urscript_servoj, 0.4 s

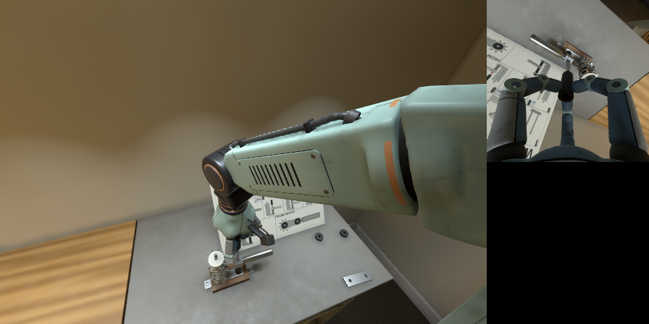R joints -25 -8 125 -6 55 -62, 293 128 1080, 2 -1 -100, -1 100 -1, 16, tips 0 -18 132, 13 7 131, -14 7 132. Torso joints 273. Base. Camera 55 184 1534, 74 -24 -63, -30 -95 0
servoj([-0.4366, -0.1424, 2.1803, -0.0966, 0.9662, -1.0906])
rq_move(226)
set_thumb([0.000, -0.018, 0.132])
set_index([0.013, 0.007, 0.131])
set_middle([-0.014, 0.007, 0.132])
set_torso([0.273])
set_base([0.000, 0.000, 0.0000])

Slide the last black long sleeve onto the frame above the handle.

servoj([-0.4300, -0.0880, 2.2387, -0.1045, 0.8528, -1.0833])
rq_move(252)
set_thumb([0.000, -0.011, 0.127])
set_index([0.002, 0.000, 0.124])
set_middle([-0.002, -0.002, 0.123])
